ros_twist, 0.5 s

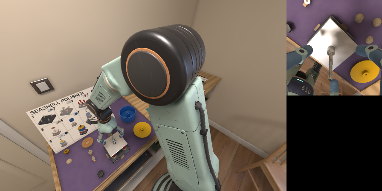R 392 79 1018, 2 -2 -100, 26 -96 3, 84, tips 0 -50 147, 43 25 146, -43 25 147. Base. Camera 34 154 1571, 58 -50 -64, -65 -76 0

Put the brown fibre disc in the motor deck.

twist: {linear: {x: 0.085, y: 0.042, z: 0.068}, angular: {x: 0.11, y: 0.03, z: -0.18}}
gripper: {position: 0.084}
thumb: {thumb_x: 0.000, thumb_y: 0.000, thumb_z: 0.000}
index: {index_x: 0.000, index_y: 0.000, index_z: 0.000}
middle: {middle_x: 0.000, middle_y: 0.000, middle_z: 0.000}
cmd_vel: {linear: {x: 0.000, y: 0.000}, angular: {z: 0.000}}
